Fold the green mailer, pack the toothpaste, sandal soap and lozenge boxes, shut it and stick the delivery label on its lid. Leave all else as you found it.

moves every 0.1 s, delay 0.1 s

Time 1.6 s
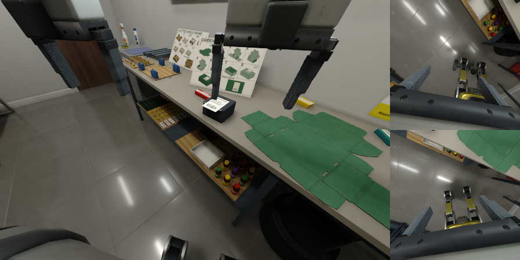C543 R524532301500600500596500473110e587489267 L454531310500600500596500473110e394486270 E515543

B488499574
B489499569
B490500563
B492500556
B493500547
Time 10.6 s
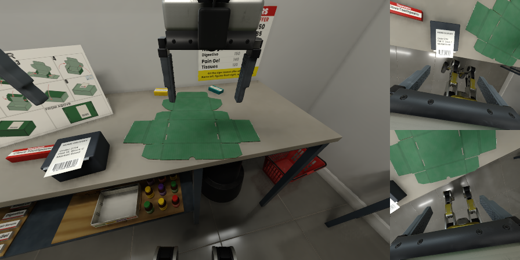C542 R505532304500600500600500499110e575489288 L423531294517598508596481521110e379498229 E500542

L489505499501493490500e489524491
L491507499501494489500e489527493
L494509500501495489500e489530495
L498510501500496489500e490530499
L502510503500497489500e492530504
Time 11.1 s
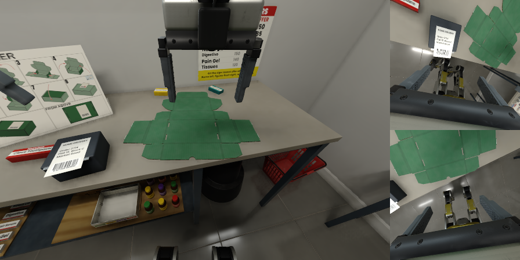C542 R505532304500600500600500499110e575489288 L419535294536593513587462531110e373513226 E500542

L506510505500499489500e493530508
L510510506499501489500e494529513
L514509507499502490500e495528518
L518508508499504491500e496525522
L521506509498505493500e499523526
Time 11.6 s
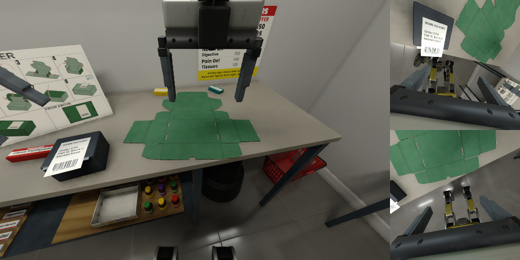C542 R505532304500600500600500499110e575489288 L424539297552585511580447530110e371526231 E500542

L524505509498506494500e501518530
Re501498500 L527503508499507496500e503513531
Re500499499 L529502507499508498500e505506532
L530500506499509500500e506501534
Re500500499 L530499505499509502500e508496533
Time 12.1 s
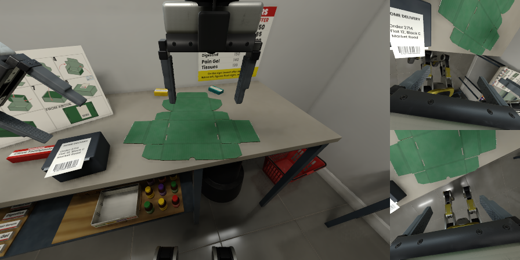C542 R505533304500600500600500499110e575489288 L440542301559581500579443520110e372535250 E500542

Re500500498 L529499504500509504500e510491532
Re500503501 L527499502500508506500e511487530
L525498501500507508500e512482527
L523499501501507509500e513480525
L520499500501506509500e513479521
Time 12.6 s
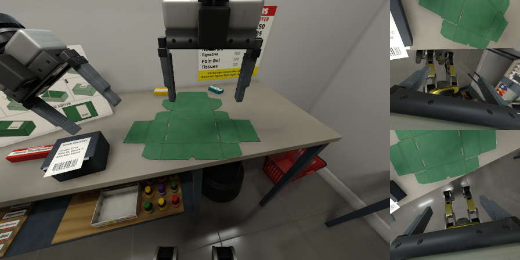C542 R505532304500600500600500499110e575489288 L454541302547588492588453508110e379527266 E500542

L517499499501505510500e514476518
L514499500502503511500e514475515
L512500500503503511500e513474511
L509500500503502511500e513474508
L506500500503501511500e513475506
